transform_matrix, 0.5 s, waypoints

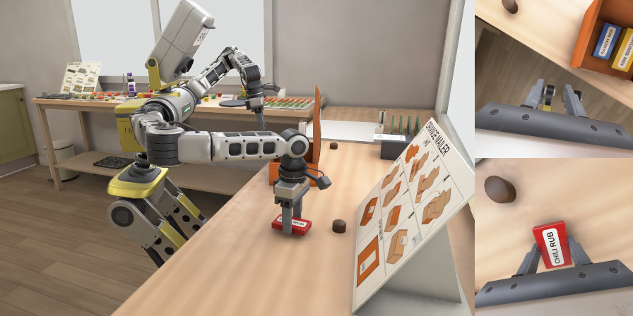R 472 -410 21, 0 0 -100, -41 -91 0, 53. L 371 150 133, 17 0 -98, 0 -100 0, 40. Base. Camera 443 -1181 466, -12 94 -33, 99 12 -4
right matrix: 0.912 -0.411 -0.001 0.472 -0.411 -0.912 -0.005 -0.410 0.001 0.005 -1.000 0.021; gripper: 0.053
left matrix: 0.985 -0.002 0.174 0.371 -0.003 -1.000 0.002 0.150 0.174 -0.003 -0.985 0.133; gripper: 0.040
base: 0.000 0.000 0.000

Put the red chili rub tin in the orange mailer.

right matrix: 0.913 -0.408 0.001 0.472 -0.408 -0.913 -0.002 -0.410 0.002 0.002 -1.000 0.051; gripper: 0.050
left matrix: 0.985 -0.002 0.174 0.371 -0.003 -1.000 0.002 0.150 0.174 -0.002 -0.985 0.133
